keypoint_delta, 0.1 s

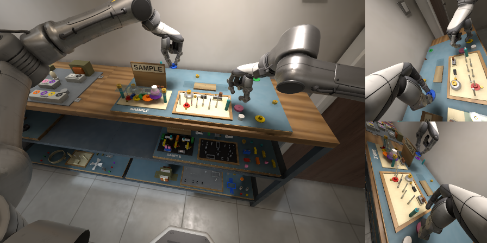R 199 343 444, 0 100 0, -43 0 90, 14, tips 16 29 122, 18 72 123, 7 47 80, -11 44 71. L -38 280 582, -1 100 0, -88 0 -47, 0, tips 17 -38 134, 18 -60 135, 7 -48 69, -11 -45 61. Base. Camera 1297, 0 74 68, 100 0 0

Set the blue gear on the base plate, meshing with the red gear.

R500500500502500496498500504t500500500i500501500m500500500r500500500 L516509474505501497501501503t501489497i502511496m500500499r500499499 B500500500
